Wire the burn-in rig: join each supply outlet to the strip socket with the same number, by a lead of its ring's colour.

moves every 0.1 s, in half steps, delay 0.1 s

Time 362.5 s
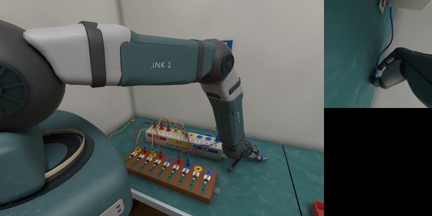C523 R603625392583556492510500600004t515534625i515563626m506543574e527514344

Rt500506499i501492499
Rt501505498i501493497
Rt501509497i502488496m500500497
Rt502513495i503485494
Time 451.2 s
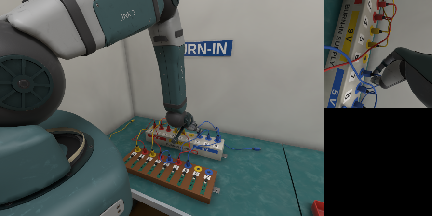C523 R539602417573565519475500597004t515532624i517560625m507543573e499479362

Rt500499500i499502500
hold
R500500500
R500502500
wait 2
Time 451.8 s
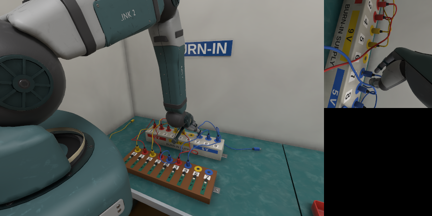C523 R539602417573565519475500597009t515530624i515564625m507544574e500479362

hold
R500496500
R500494500t500499500i500501500
hold
R499496498
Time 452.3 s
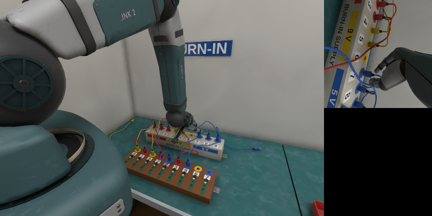C523 R539601417574565519475500597009t515530624i515564625m507544574e499478361

R486480495500498500500t500499500
R474462492500496500500
R465446491500494500500
R465440491500494500500
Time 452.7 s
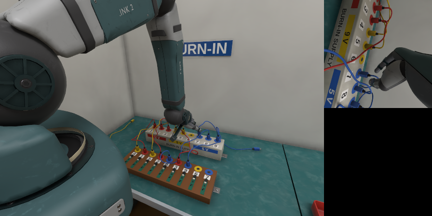C523 R535596416573565520473500596010t515529624i515564625m507544574e496471360

R478444494
R492454496
R499472498
hold
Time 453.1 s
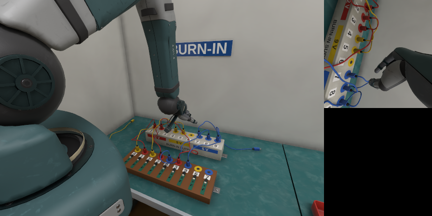C523 R531585415573565522471500596010t515529624i515564625m507544574e493462356

hold
hold
R506512501498504507500
R512524503497510515500
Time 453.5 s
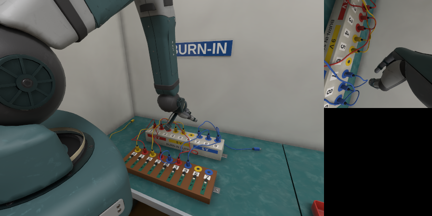C523 R531585415572566521472500596010t515529624i515564625m507544574e493462356

R519536505496516524500
R521542507495520526500
R516538505496516524500
R511526504495512516500
